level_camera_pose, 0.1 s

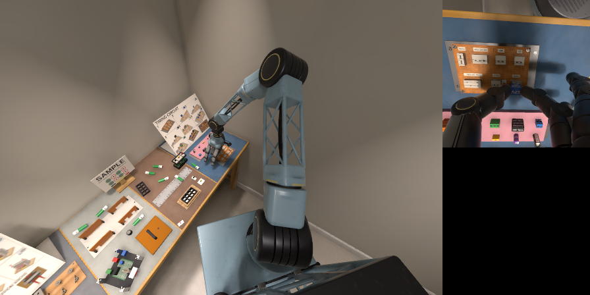R -29 872 683, -3 100 -3, -55 -4 -83, 13, tips 0 -20 175, 30 95 176, 0 16 177, -30 96 176. Base. Camera 924, 0 77 64, 100 0 0
R493718421497600497445496417013t500500500i500500500m500500500r500500500 B500500500

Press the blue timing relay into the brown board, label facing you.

R493719421497600497445496417000t500512496i500500499m500480492
